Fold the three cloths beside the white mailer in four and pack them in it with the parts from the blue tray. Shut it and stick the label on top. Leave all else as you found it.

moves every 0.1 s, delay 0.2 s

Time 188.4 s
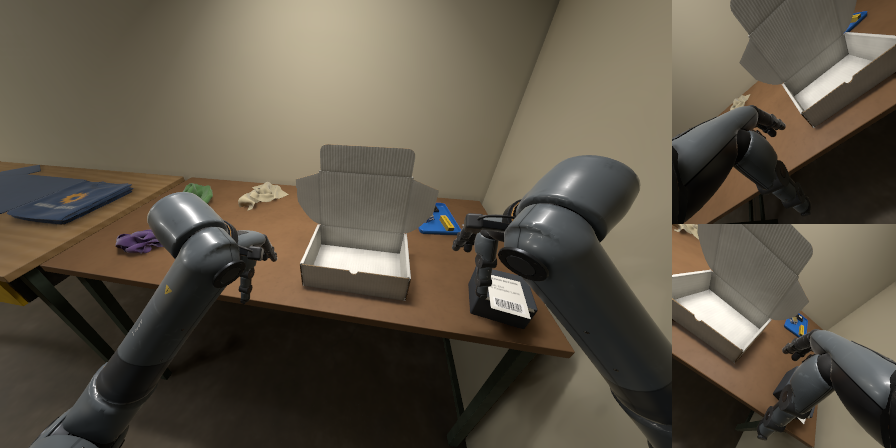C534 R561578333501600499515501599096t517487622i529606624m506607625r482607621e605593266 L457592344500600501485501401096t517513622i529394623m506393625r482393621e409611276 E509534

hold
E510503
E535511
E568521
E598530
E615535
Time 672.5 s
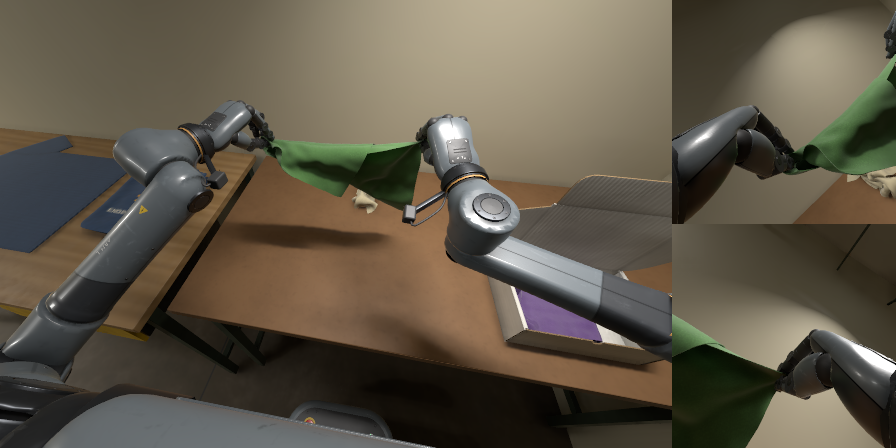C549 R543563362500549587492413548000t516541624i524553626m506550626r487547621e619573259 L461566372535570562465572439000t516462624i524449625m506449625r487453621e391596264 E509549

hold
hold
hold
hold
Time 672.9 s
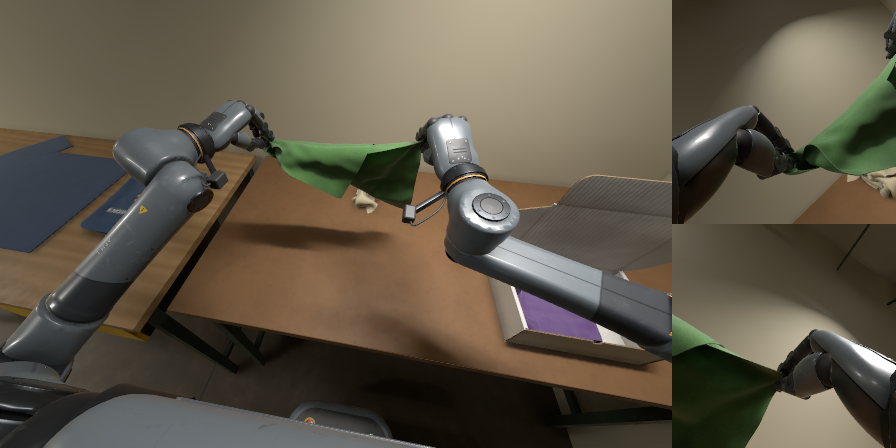C549 R543563362500549587492413548000t516541624i524553626m506550626r487547621e619573259 L461566372535570562465572439000t516462624i524449625m506449625r487453621e391596264 E509549

hold
hold
hold
hold
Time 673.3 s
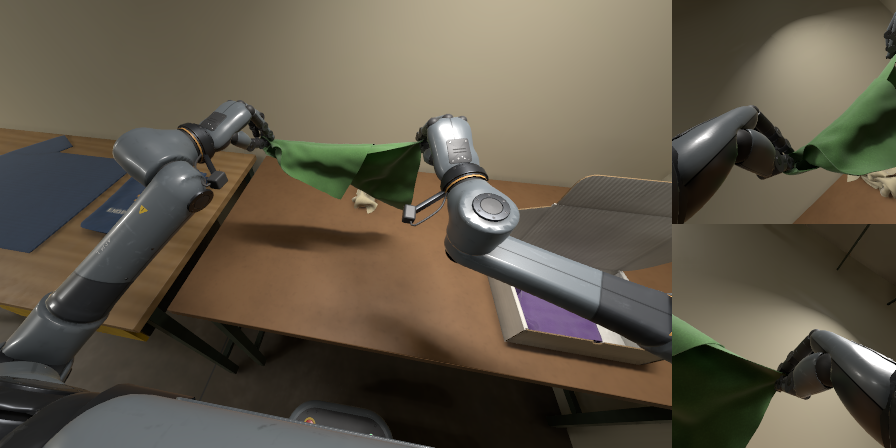C549 R543563362500549587492413548000t516541624i524553626m506550626r487547621e619573259 L461566372535570562465572439000t516462624i524449625m506449625r487453621e391596264 E509549

hold
hold
hold
hold
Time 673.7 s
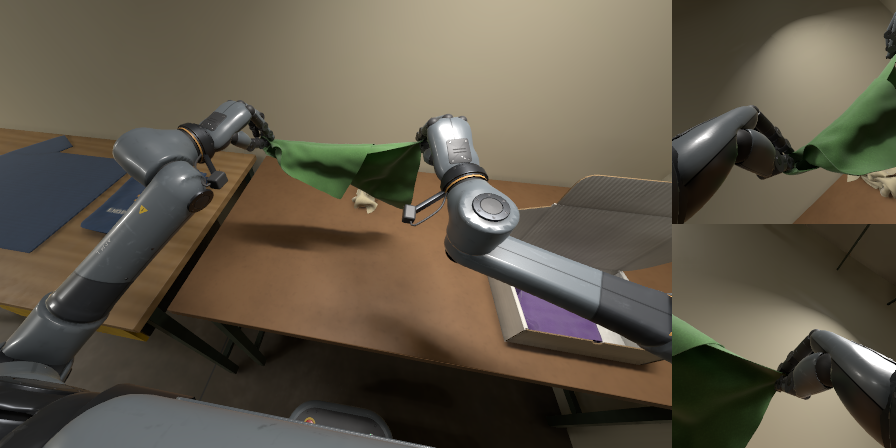C549 R543563362500549587492413548000t516541624i524553626m506550626r487547621e619573259 L461566372535570562465572439000t516462624i524449625m506449625r487453621e391596264 E509549

hold
hold
hold
R498494500500499497500 L503505499
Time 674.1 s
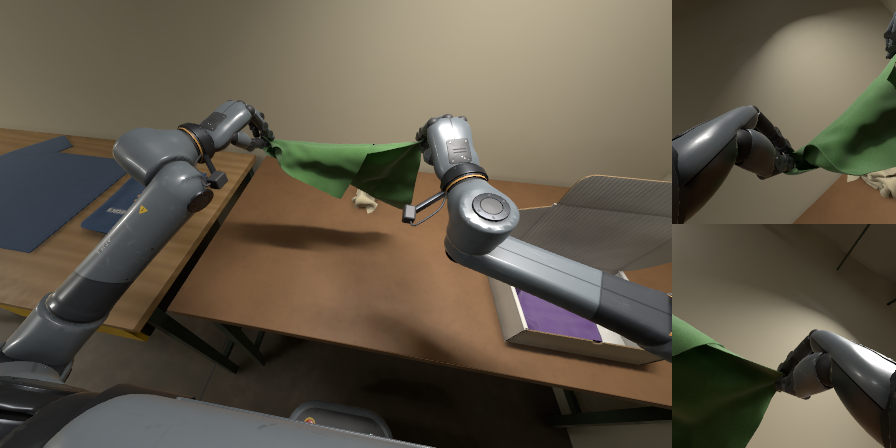C549 R543563362500549587492413548000t516541624i524553626m506550626r487547621e619573259 L461566372535570562465572439000t516462624i524449625m506449625r487453621e391596264 E509549

R496487501500498494500 L506511498
R493479501501497490500 L510517497
R490473501501495488500 L513521496
R488472501500495487500e502474510 L514521496499500500500
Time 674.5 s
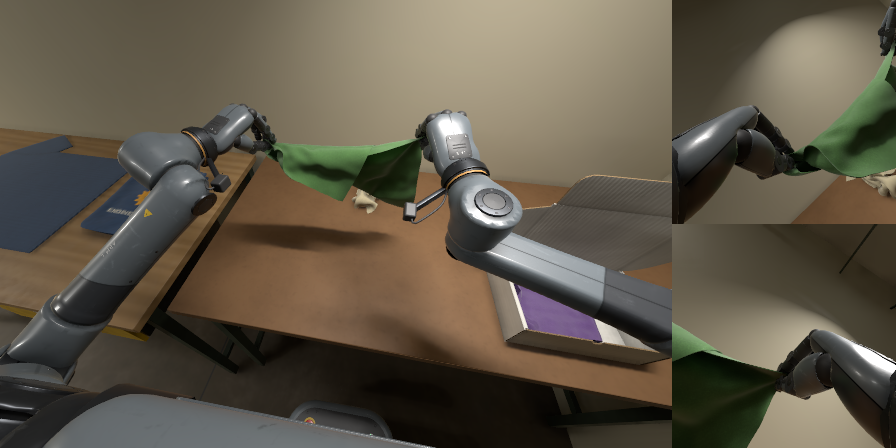C549 R541560362501548587485414548000t516541624i524553626m506550626r487547621e619569260 L462569372535570562465571439000t516462624i524449625m506449625r487453621e393599263 E509549

R487471500500495486500e502470510 L515519496
R487472500501495486500 L516516495
R487472501501495486500 L516513494501501499500
R486473501501495486500 L517511494
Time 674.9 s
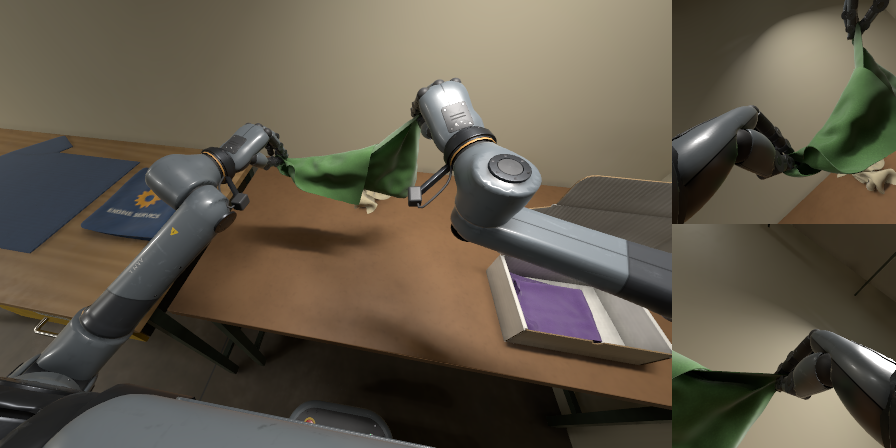C549 R536548363504547588465418545000t516541624i524553626m506550626r487547621e620558265 L468578370535571562465571439000t516462624i524449625m506449625r487453621e399605261 E509549

R485473500501495485500 L518510494502500499500
R485473500501495485500 L519509493502500499500
R484473499501495485500 L519509492502500499500
R483474499502495485500 L520508492502500499500
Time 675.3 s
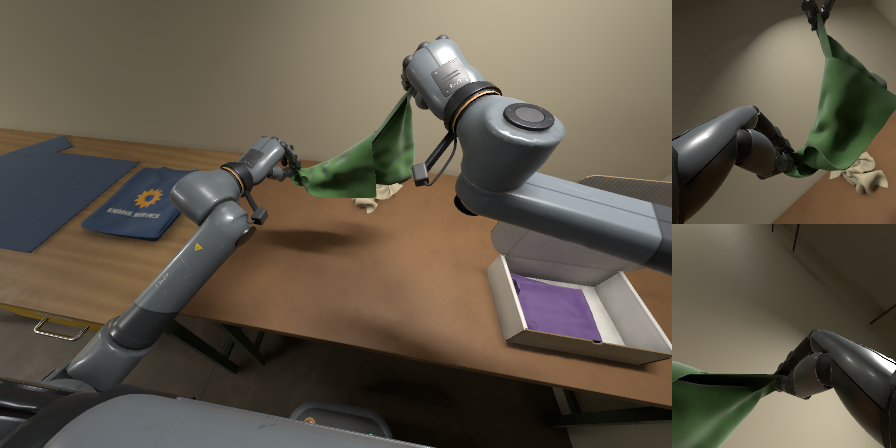C549 R530536363508544589444428541000t516541624i524552626m506550626r487547621e618548269 L476583368536569563466573440000t516462624i524449625m506449625r487453621e405611259 E509549

R483475499502495486500 L520507491502500498500
R482475499501495486500e491470507 L521505491502500498500
R482476498501496486500 L521503491502500499500
R485480498501497488500 L517502493502500499500
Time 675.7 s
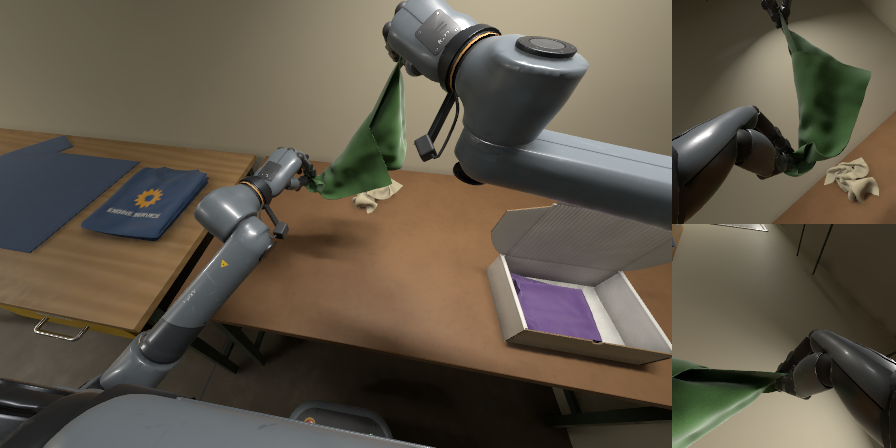C549 R522524363511540591425443534000t515541624i524552626m506550626r487547621e615536273 L486586364538566565468575443000t516462624i524449625m506449625r487453621e414617255 E509549

R489486498501497491500 L512501495
R494492499 L507501497
hold
hold
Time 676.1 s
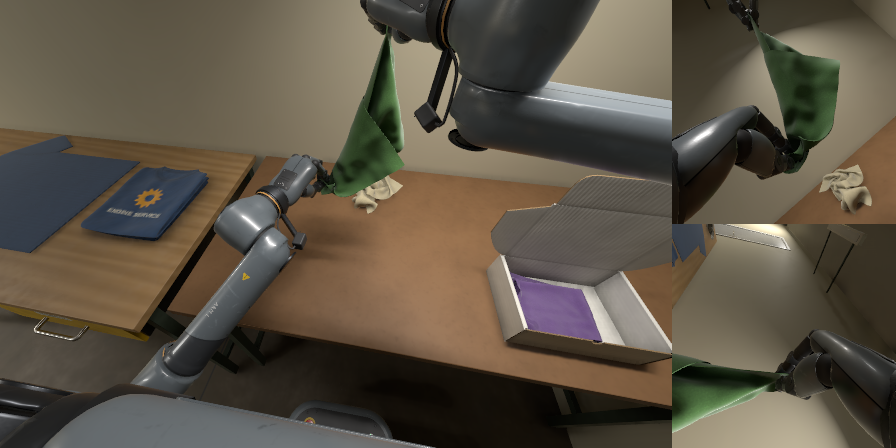C549 R518518363513537592417453530000t515541624i524552625m506550626r487547621e612529275 L492587362538564566468577444000t516462624i524449625m506449625r487453621e420619254 E509549

L500500500
hold
hold
Lt503478492i499513495r500499500
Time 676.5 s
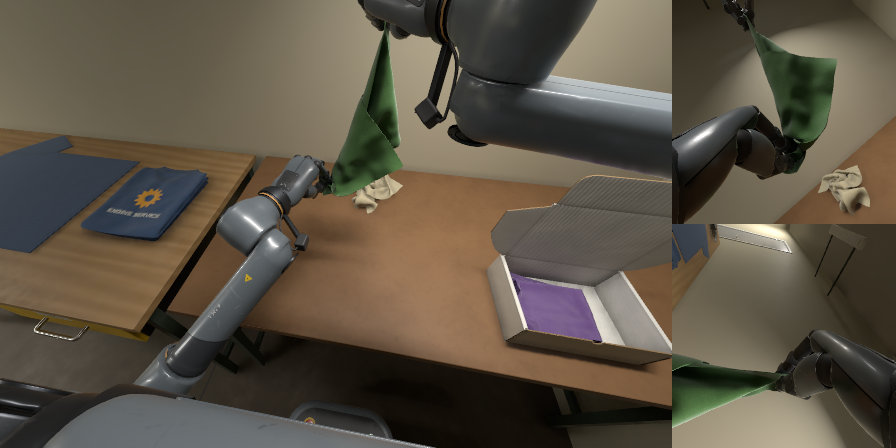C549 R517517363513537592417453530000t515541624i524552625m506550626r487547621e612529275 L492587362538564566468577444000t516462624i524449625m506449625r487453621e420619254 E509549

Lt502489496i500503498m500497499r499492501
Lt501509499i501486501m500483500r498482501
Lt500522500i502476500m500479501r498476500
Lt500524500i502476499m500479500
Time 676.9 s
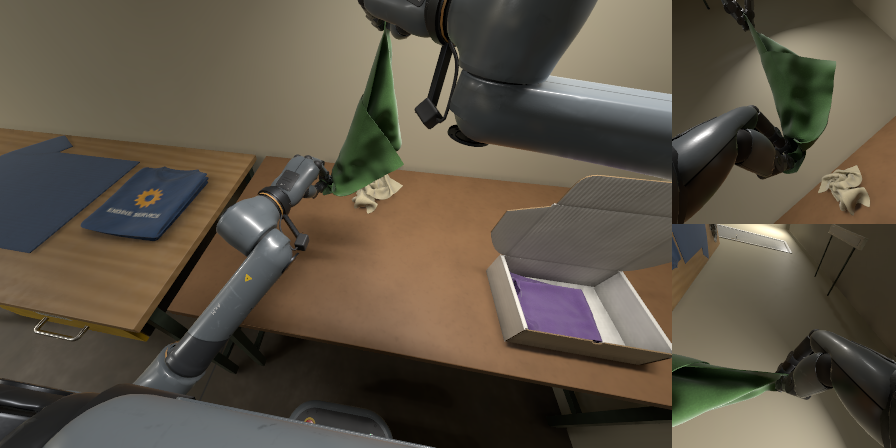C549 R517517363513537592417453530000t515541624i524552625m506550626r487547621e612529275 L492587362538564566468577444000t516462624i524447625m506447624r487448622e420619254 E509549

Lt500515500i501486499r499492499
Lr499493499
Lm500498500
hold
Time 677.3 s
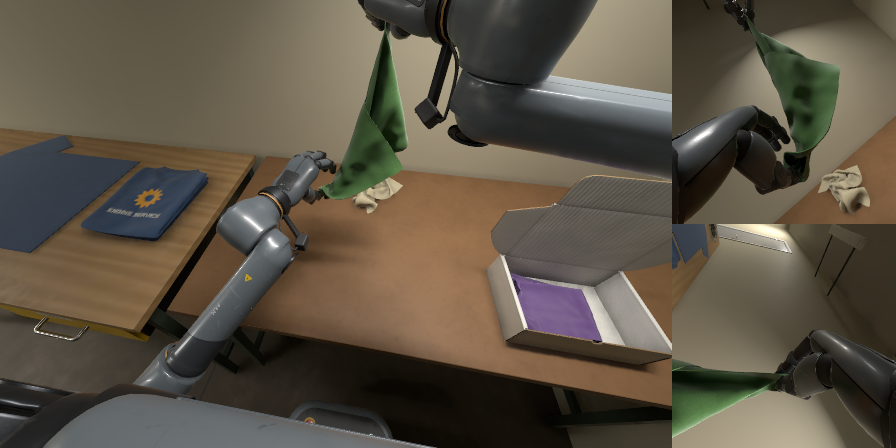C549 R517517363513537592417453530000t515541624i524552625m506550626r487547621e612529275 L492587362538564566468577444044t517484624i526423625m506424624r485427621e420619254 E509549

hold
hold
hold
hold
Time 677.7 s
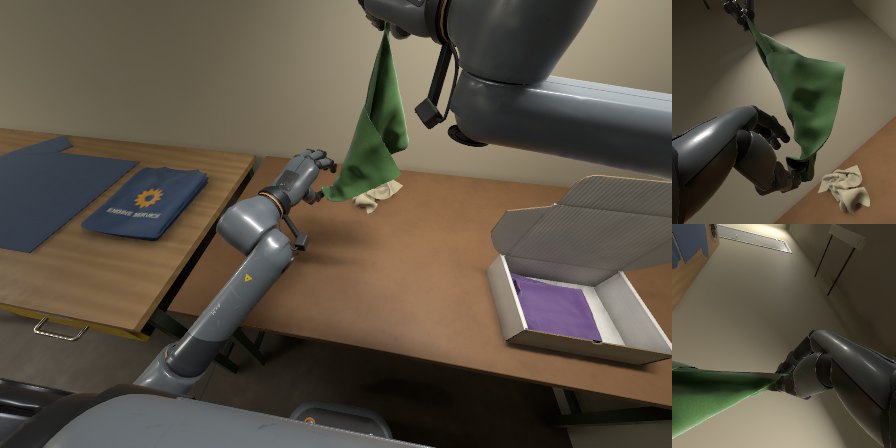C549 R517517363513537592417453530000t515541624i524552625m506550626r487547621e612529275 L492587362538564566468577444045t517484624i526423625m506423624r485422621e420619254 E509549

hold
hold
hold
hold
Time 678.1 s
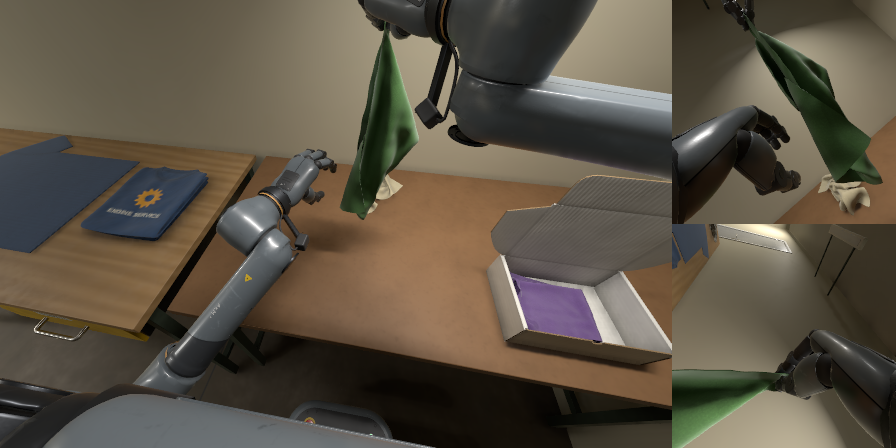C549 R517517363513537592417453530000t515541624i524552625m506550626r487547621e612529275 L492587362538564566468577444045t517484624i526423625m506423624r485422621e420619254 E509549

hold
hold
hold
hold
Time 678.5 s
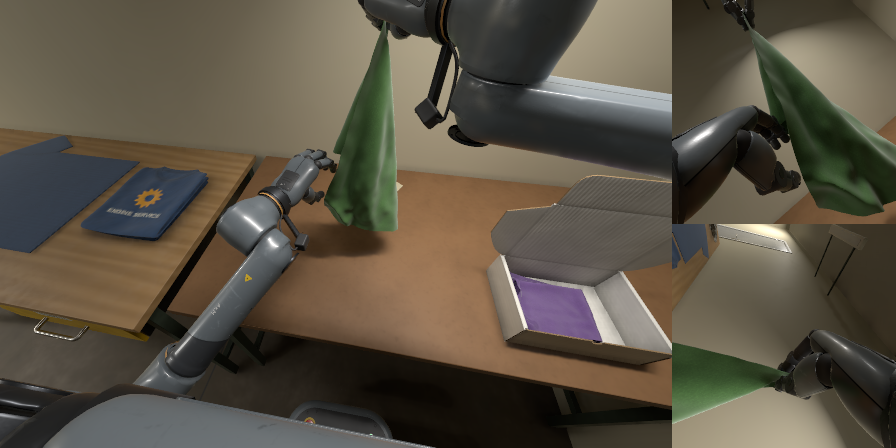C549 R517517363513537592417453530000t515541624i524552625m506550626r487547621e612529275 L492587362538564566468577444045t517484624i526423625m506423624r485422621e420619254 E509549

hold
hold
hold
Le490495503
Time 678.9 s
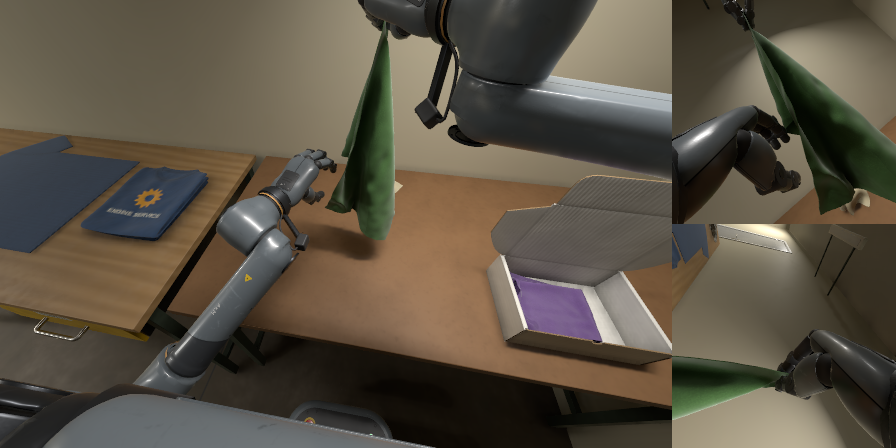C549 R517517363513537592417453530000t515541624i524552625m506550626r487547621e612529275 L492587362538564566468577444045t517484624i526423625m506423624r485422621e420619254 E509549

Le476488509
L500501500e468482514
R499500500 Le467480515
Le469478515
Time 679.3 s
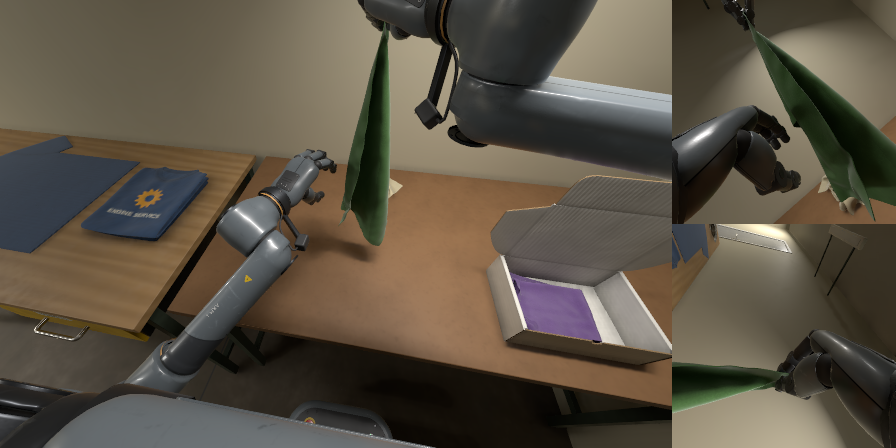C549 R517518363513537592417453530000t515541624i524552625m506550626r487547621e612529275 L492587362538564566468577444045t517484624i526423625m506423624r485422621e412615257 E509549

Le471476516
Le473474516
Le474472516
L499500500e478473514
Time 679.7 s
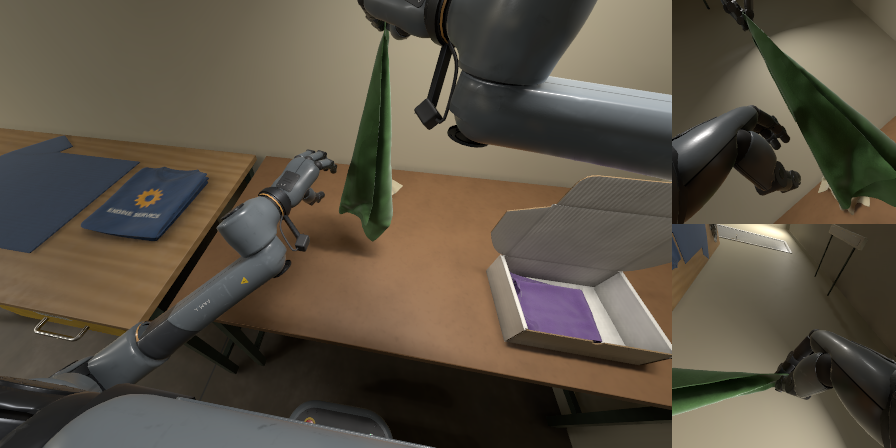C549 R517518363513537592417453530000t515541624i524552625m506550626r487547621e612529275 L492587362538564566468577444045t517484624i526423625m506423624r485422621e399605264 E509549

L496500498500498497500e490489501
L493500497499496493500e503508487
L490501494499494488500e514523473
L488502492499492485500e522530464
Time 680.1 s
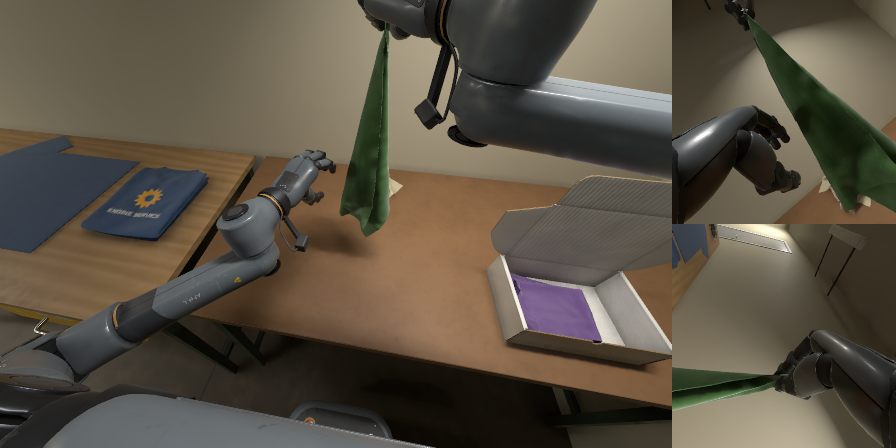C549 R517518363513537592417453530000t515541624i524552625m506550626r487547621e612529275 L491587361539563567472578443045t517484624i526423625m506423624r485422621e395600264 E509549

L487503492499490484500e528531460
L487503492499490483500e533529459
L488504492499490483500
L489504491499490484500
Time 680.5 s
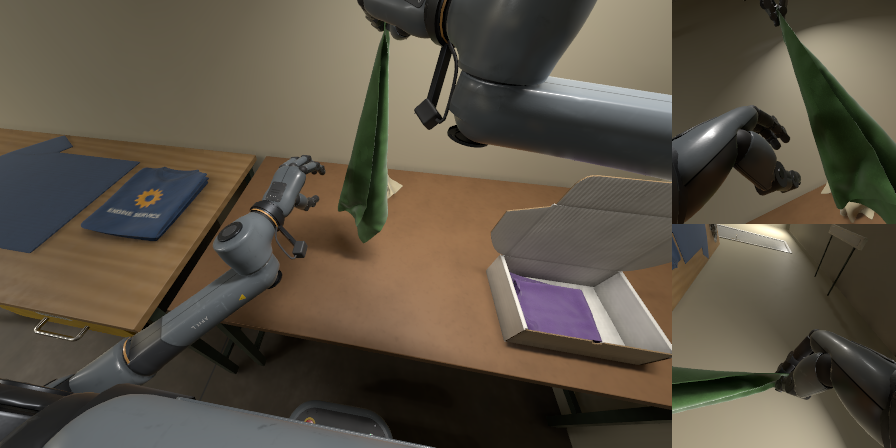C549 R517518363513537592417453530000t515541624i524552625m506550626r487547621e612529275 L486588358544555571496580440045t517484624i526423625m506423624r485422621e406613248 E509549

L491504490499490484500
L492505490499490484500e550512459
L493507490498491484500e537504467
L494508489496492483500e518499476
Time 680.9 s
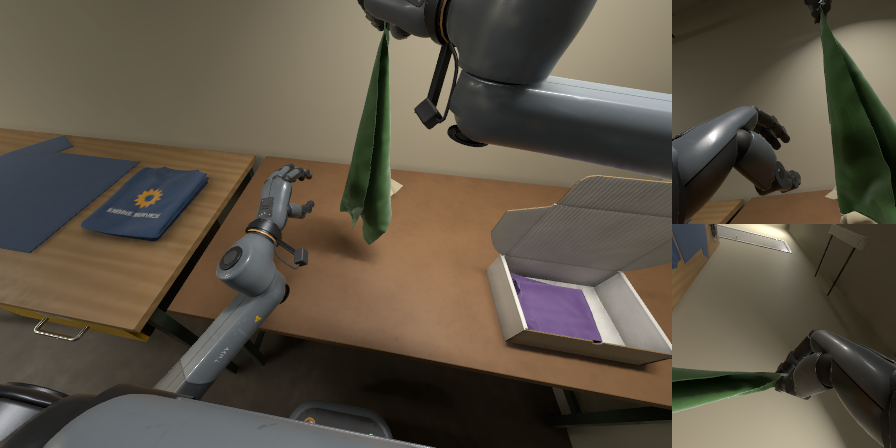C549 R517518363513537592417453530000t515541624i524552625m506550626r487547621e612529275 L481589354545545577525576440045t517484624i526423625m506423624r485422621e425620230 E509549

L494510489495493483500e505496482
L494513488495493483500e497495485
L495516487495493483500e496495485
L496517487494494483500e502495483
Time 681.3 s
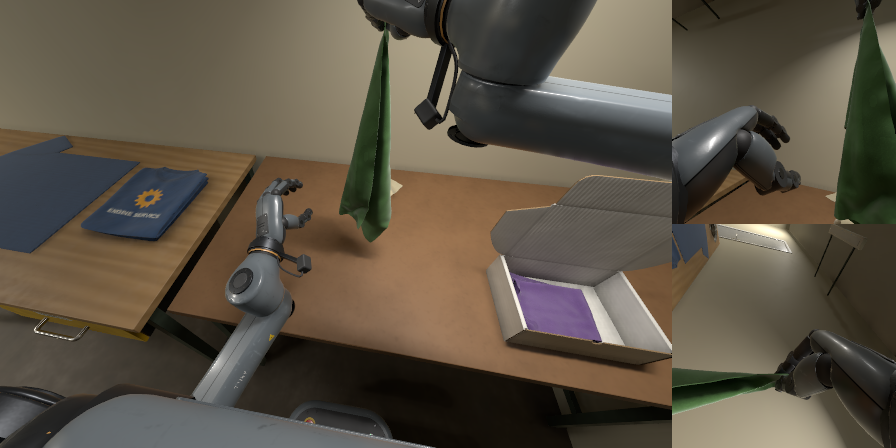C549 R517518363513537592417453530000t515541624i524552625m506550626r487547621e612529275 L479593349546538580549564441045t517484624i526423625m506423624r485422621e429619221 E509549

L497519487494494483500e499494485
L497520487495493484500e497494487
L497517489496495487500
L498512492496497491500
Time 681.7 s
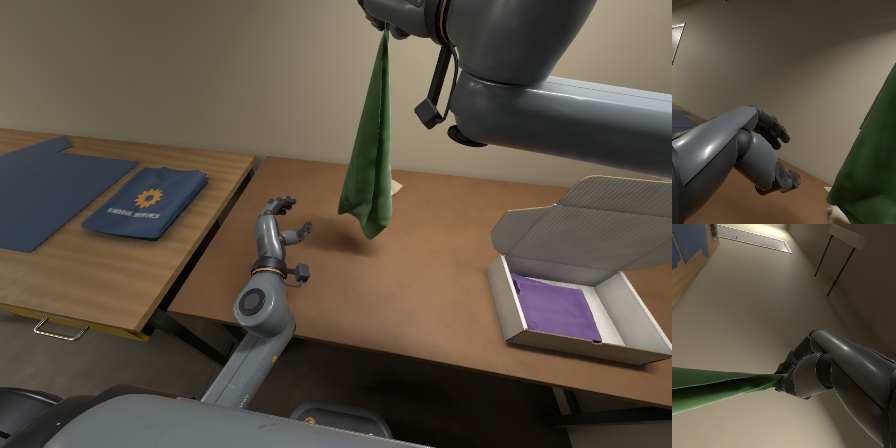C549 R517518363513537592417453530000t515541624i524552625m506550626r487547621e612529275 L477602343547532582571541443045t517484624i526423625m506423624r485422621e429616215 E509549

L499507496498498495500
hold
L500500500
hold
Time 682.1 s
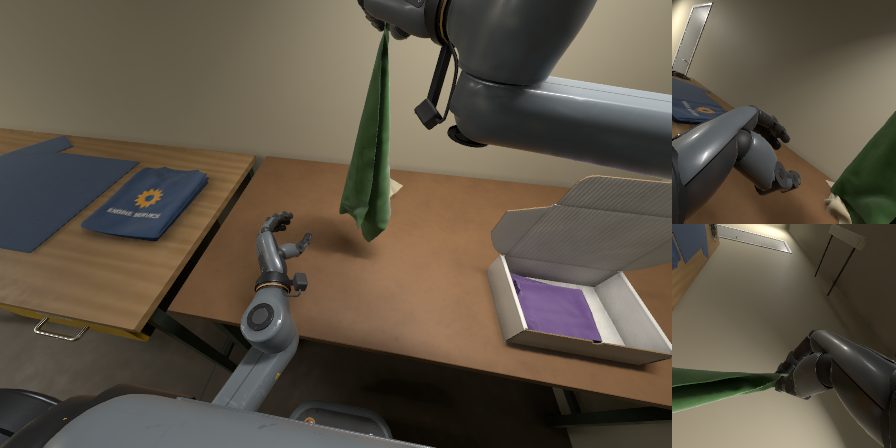C549 R517518363513537592417453530000t515541624i524552625m506550626r487547621e612529275 L476605341547530583576533444045t517484624i526423625m506423624r485422621e430615212 E509549

hold
hold
hold
hold
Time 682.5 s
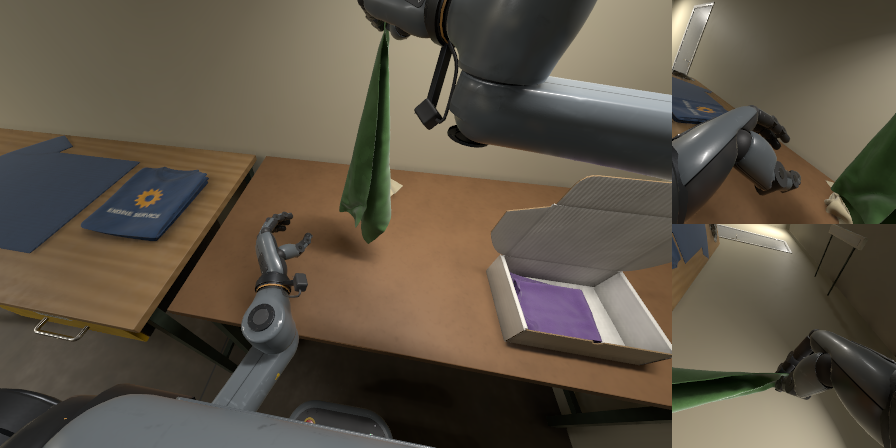C549 R517518363513537592417453530000t515541624i524552625m506550626r487547621e612529275 L476605341547531583576533444045t517484624i526423625m506423624r485422621e430615212 E509549

hold
hold
hold
hold
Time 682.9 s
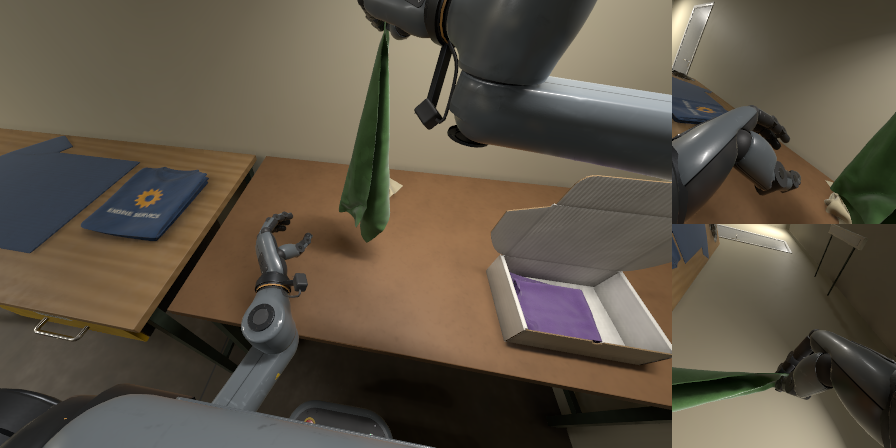C549 R517518363513537592417453530000t515541624i524552625m506550626r487547621e612529275 L476605341547531583576533444045t517484624i526423625m506423624r485422621e430615212 E509549

hold
hold
hold
hold
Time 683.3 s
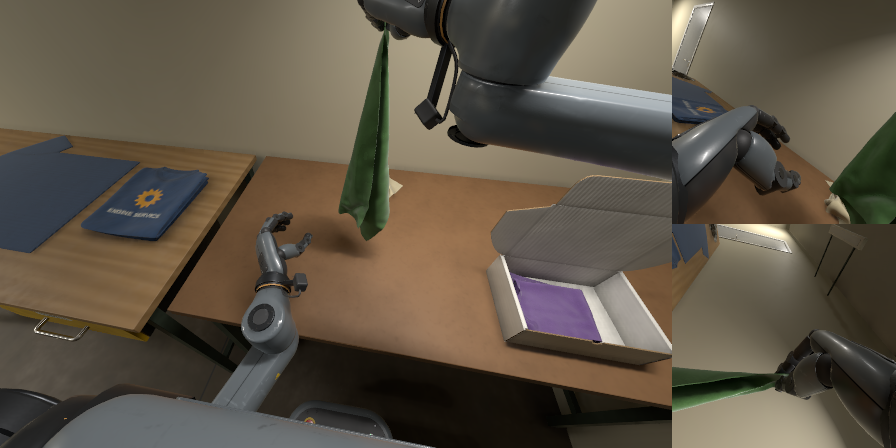C549 R517518363513537592417453530000t515541624i524552625m506550626r487547621e612529275 L476605341547531583576533444045t517484624i526423625m506423624r485422621e430615212 E509549

hold
hold
hold
hold
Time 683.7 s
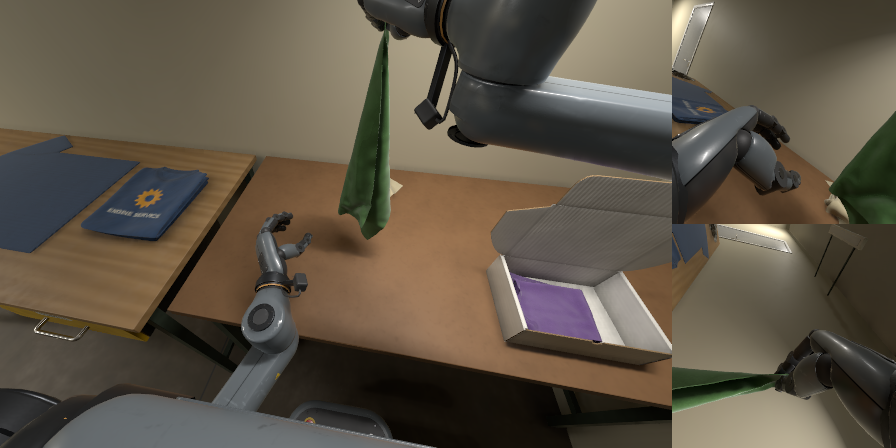C549 R517518363513537592417453530000t515541624i524552625m506550626r487547621e612529275 L476605341547531583576533444045t517484624i526423625m506423624r485422621e430615212 E509549

hold
hold
hold
hold
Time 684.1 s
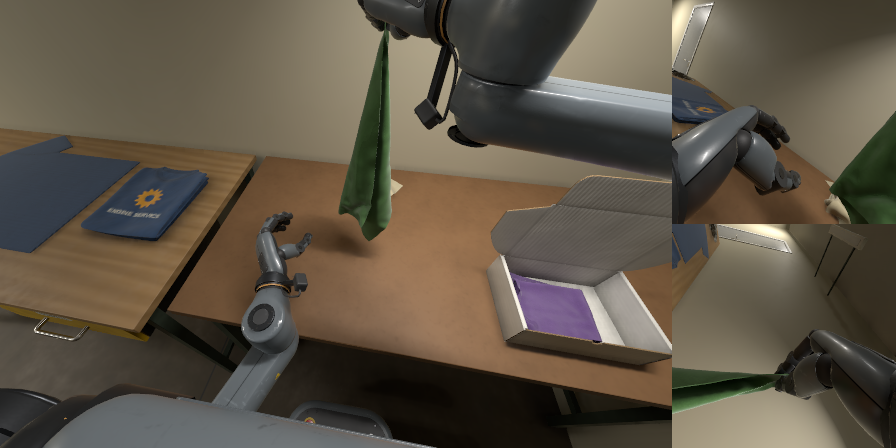C549 R517518363513537592417453530000t515541624i524552625m506550626r487547621e612529275 L476605341547531583576533444045t517484624i526423625m506423624r485422621e430615212 E509549

hold
hold
hold
hold
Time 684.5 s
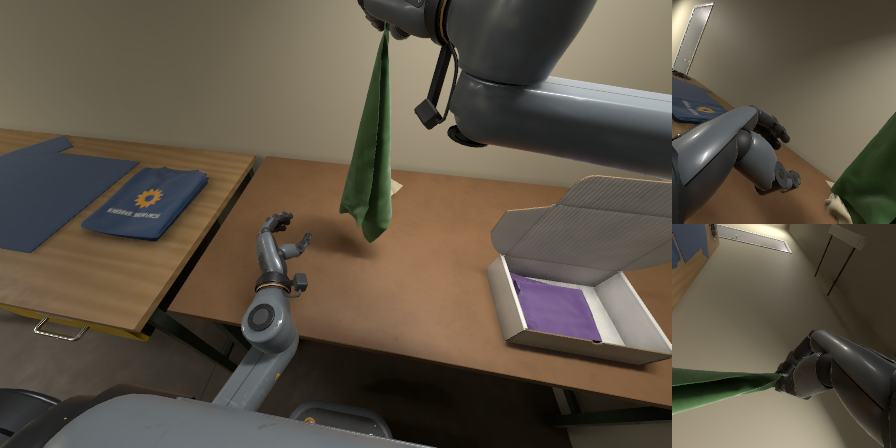C549 R517518363513537592417453530000t515541624i524552625m506550626r487547621e612529275 L476605341547531583576533444045t517484624i526423625m506423624r485422621e430615212 E509549

hold
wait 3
L507499498500499500500t500498500i500501500r500503500
L514498496500498500500t500493500i500503500m500501500e502503506
L522497494501497500500t500497500m500502500r500502500e501506512
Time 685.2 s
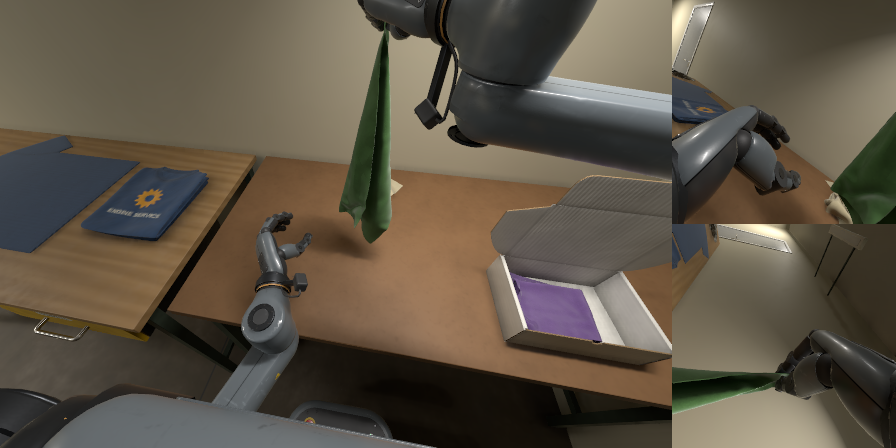C549 R517518363513537592417453530000t515541624i524552625m506550626r487547621e612529275 L476605341547531583576533444045t517484624i526423625m506423624r485422621e431616212 E509549

L528497493501496499500t500496500i500503500r500501500e503508517
L530498493501495499500t501490498i500506499m500504499r500501500e504510523
L530499494501496499500t500501500i500501500m500502500e504510527
L529500496501496500500i500499500e508509527
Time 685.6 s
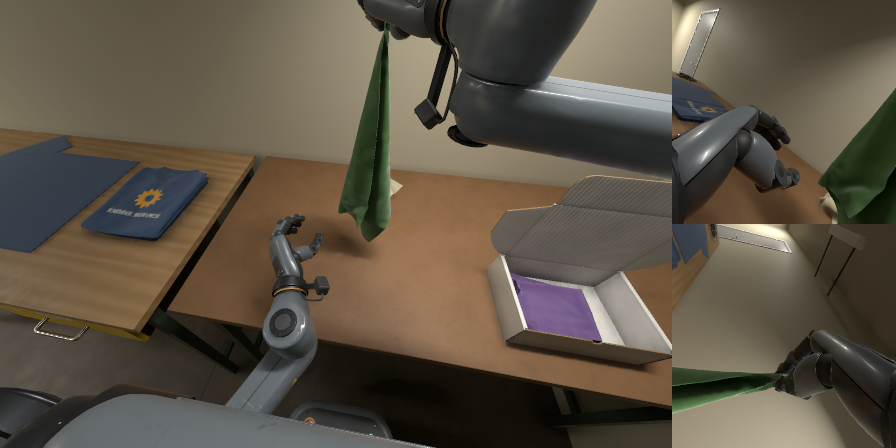C549 R517518363513537592417453530000t515541624i524552625m506550626r487547621e612529275 L488604338542529586580533450034t517477623i526427625m506425624r485425621e432619219 E509549

L529501498501496500500e513508528
L530501503501496499500t500502500e515508533
L529502508500496499500e515508538
L523503510500497500500e512505536
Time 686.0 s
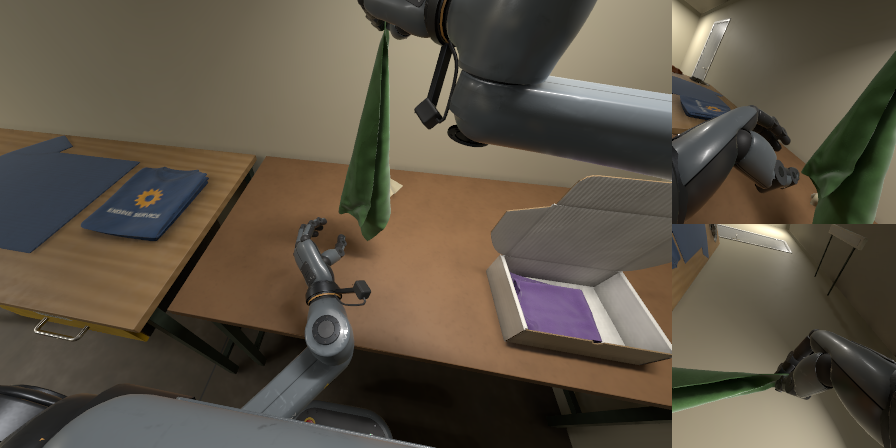C549 R517518363513537592417453530000t515541624i524552625m506550626r487547621e612529275 L500604338537527589583533456037t517480624i526426625m506426624r485426621e437623232 E509549

L516503508500498500500e508503529
L508501505500499500500e504501516
hold
hold
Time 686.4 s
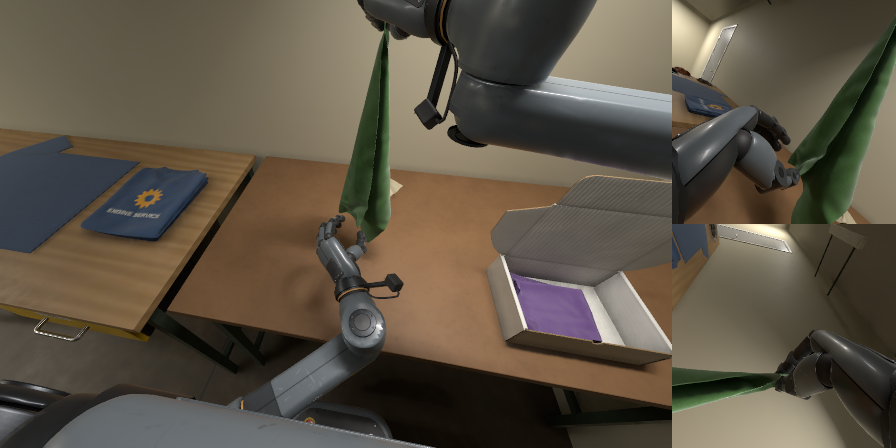C549 R517518363513537592417453530000t515541624i524552625m506550626r487547621e612529275 L508605341533526591585533459037t517480623i526426625m506426624r485426621e440624244 E509549

L500500499
hold
hold
hold
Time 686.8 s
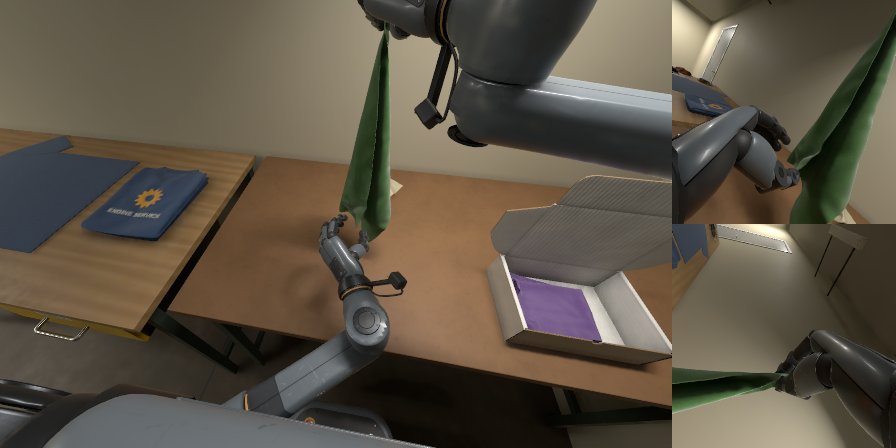C549 R517518363513537592417453530000t515541624i524552625m506550626r487547621e612529275 L508605341533526591585533459037t517480623i526426625m506426624r485426621e440624244 E509549

hold
hold
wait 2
L501501504e499500507
L502502508e499500514
